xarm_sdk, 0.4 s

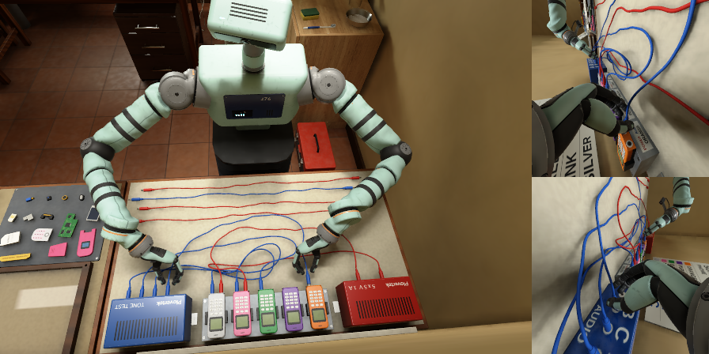R 600 -268 50, 68 0 -73, -1 100 0, 17, tips 13 24 105, 20 54 105, 6 54 105. L 599 125 50, 68 0 -74, 0 100 0, 17, tips 13 -24 105, 21 -54 105, 6 -54 105. Base. Camera 777 -40 892, -51 7 -86, 8 100 4
right.set_servo_cartesian([600.3, -267.5, 49.7, 179.9, 43.2, -179.8])
right.set_gripper_position(182)
right.move_thumb(12.9, 24.2, 104.9)
right.move_index(20.5, 53.8, 105.3)
right.move_middle(5.7, 54.4, 105.3)
left.set_servo_cartesian([598.5, 125.3, 50.1, 180.0, 42.6, -179.8])
left.set_gripper_position(175)
left.move_thumb(12.9, -24.4, 104.8)
left.move_index(20.6, -53.5, 105.0)
left.move_middle(5.8, -53.8, 104.7)
base.move(0.0, 0.0, 0.0)

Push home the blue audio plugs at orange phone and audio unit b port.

right.set_servo_cartesian([599.5, -267.0, 47.9, 179.5, 42.7, -180.0])
right.set_gripper_position(25)
right.move_thumb(12.9, 33.4, 105.0)
right.move_index(19.6, 46.3, 105.4)
right.move_middle(5.7, 47.3, 105.4)
left.set_servo_cartesian([597.4, 124.9, 48.7, 180.3, 43.0, -179.6])
left.set_gripper_position(32)
left.move_thumb(12.9, -32.7, 104.9)
left.move_index(20.2, -46.1, 105.7)
left.move_middle(5.8, -46.7, 105.4)
base.move(0.1, 0.0, 0.0)
